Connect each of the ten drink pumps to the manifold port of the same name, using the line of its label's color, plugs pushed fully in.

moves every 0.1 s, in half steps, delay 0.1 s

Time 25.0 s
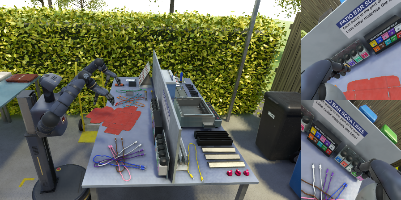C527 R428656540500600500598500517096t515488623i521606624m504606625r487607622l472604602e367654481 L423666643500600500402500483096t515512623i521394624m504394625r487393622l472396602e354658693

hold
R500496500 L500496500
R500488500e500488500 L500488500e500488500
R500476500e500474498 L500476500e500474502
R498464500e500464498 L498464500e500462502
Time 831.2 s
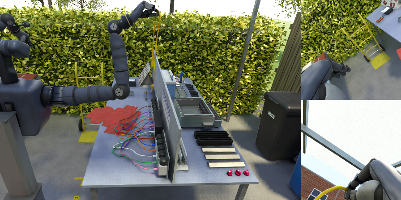C527 R510514510597517515517401501000t514544625i516553626m507545563r490543556l478542551e467606481 L286583594500600500507500400096t515512623i521394624m504394625r487393622l472396602e229575531

hold
B501500500
B506500500
B514500501
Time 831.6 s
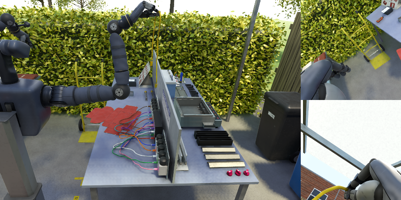C527 R510514510597517515517401501000t514544625i516553626m507545563r490543556l478542551e467606481 L286583594500600500506500400096t515512623i521394624m504394625r487393622l472396602e229575531

B522500503
B530500507
B537501508
B543501509
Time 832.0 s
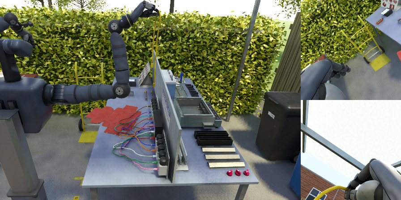C527 R510513515598517513517401500000t514544625i516553626m507545563r490543556l478542551e466606489 L288582603500600500505500400096t515512623i521394624m504394625r487393622l472396602e229575542

B548501507
B554501506
B559502505
B562502505
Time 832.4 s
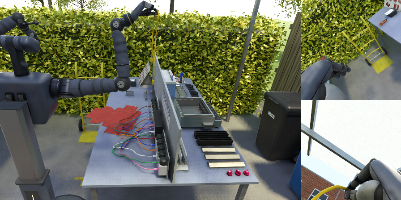C527 R508513539598517514517401501000t514544625i516553626m507545563r490543556l478542551e465606511 L285583624500600500506500400096t515512623i521394624m504394625r487393622l472396602e227575562

B565502502
B568502501
B569501500
B570501498
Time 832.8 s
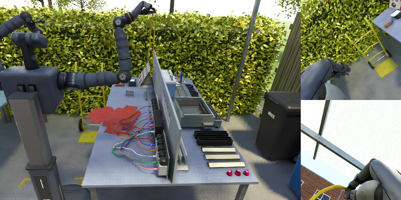C527 R506514570597517515517401501000t514544625i516553626m507545563r490543556l478542551e463606542 L282583653500600500507500400096t515512623i521394624m504394625r487393622l472396602e225575590

B569501499
B568501499
B566501498
B563501498
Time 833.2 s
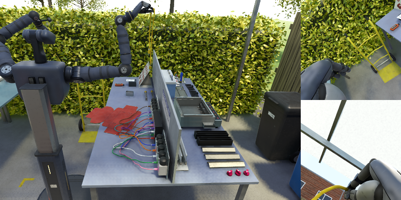C527 R504514602597517515517401501000t514544625i516553626m507545563r490543556l478542551e461606573 L279583684500600500507500400096t515512623i521394624m504394625r487393622l472396602e222575620

B559501499
B554501498
B549501498
B544501498
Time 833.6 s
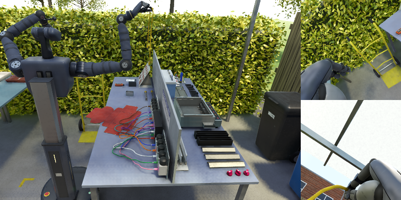C527 R502514630597517515517401501000t514544625i516553626m507545563r490543556l478542551e459606599 L277583711500600500507500400096t515512623i521394624m504394625r487393622l472396602e220575647

B537500498
B530500498
B523500499
B516500500
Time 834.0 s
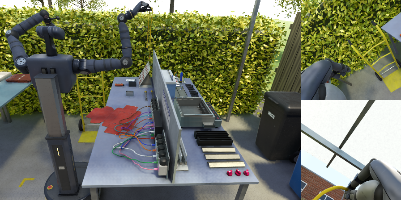C527 R501514644597517515517401501000t514544625i516553626m507545563r490543556l478542551e457606616 L276583727500600500507500400096t515512623i521394624m504394625r487393622l472396602e219575664

B507500500
hold
hold
hold
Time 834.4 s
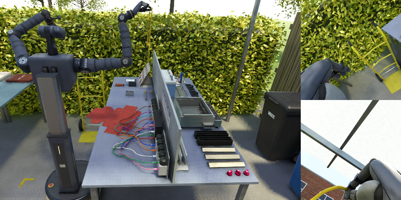C527 R500514649597517515517401501000t514544625i516553626m507545563r490543556l478542551e457606620 L276583733500600500507500400096t515512623i521394624m504394625r487393622l472396602e219575669

hold
hold
hold
hold
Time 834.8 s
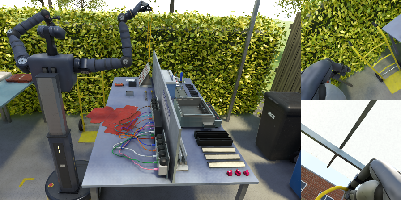C527 R500514648597517515517401501000t514544625i516553626m507545563r490543556l478542551e457606620 L276583732500600500507500400096t515512623i521394624m504394625r487393622l472396602e219575668

hold
hold
hold
hold
